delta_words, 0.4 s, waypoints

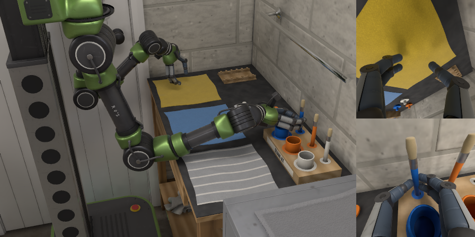R 373 766 1193, 95 30 7, 8 -1 -100, 7, tips 0 -12 145, 12 12 147, -12 12 146. L -24 798 1626, 33 94 8, 56 -26 79, 54, tips 0 36 146, 12 -35 146, -12 -35 146. Base. Camera 1649, -2 53 85, 100 5 0

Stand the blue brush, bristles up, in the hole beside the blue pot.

R down 5 close 7t500511496i500491496m500492497 L away 1 tipnear 1t500500499i500500500m500500500 B500500500
